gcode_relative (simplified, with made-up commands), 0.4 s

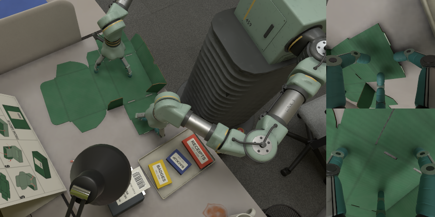R 598 -169 765, 0 0 -100, -100 -4 0, 142, tips 0 -80 147, 69 40 147, -69 41 146. L 543 125 767, 1 -25 -97, -6 97 -25, 49, tips 0 37 136, 26 -15 133, -26 -15 132. Base. Camera 763 447 1660, -28 -36 -89, -91 39 13

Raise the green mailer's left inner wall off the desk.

T1 G91 G1 X0.0 Y0.0 Z0.0 A0.0 B0.0 C0.0 S129.2
T1 M100 (middle) -0.4 -0.9 0.0
T2 G91 G1 X0.5 Y-13.7 Z26.7 A0.0 B0.0 C0.0 S32.3
T2 M100 (thumb) 0.0 -5.8 -2.6
